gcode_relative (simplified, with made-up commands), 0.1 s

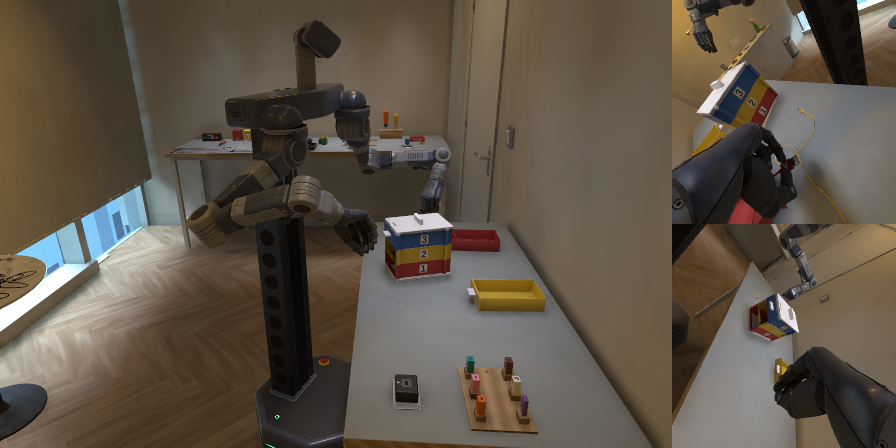R 359 -307 1093, 42 13 -90, -4 99 13, 0, tips 15 42 124, 21 51 126, 5 50 125, -12 51 122, -28 53 109. L 304 411 936, 1 0 -100, 9 100 0, 4, tips 18 -33 107, 19 -58 108, 7 -45 62, -10 -43 56, -22 -42 51. Base. Camera 814 -1244 1570, -46 81 -36, 88 48 -4

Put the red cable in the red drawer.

T2 G91 G1 X-11.7 Y4.3 Z-7.9 A1.1 B-0.1 C-2.3 S0.0
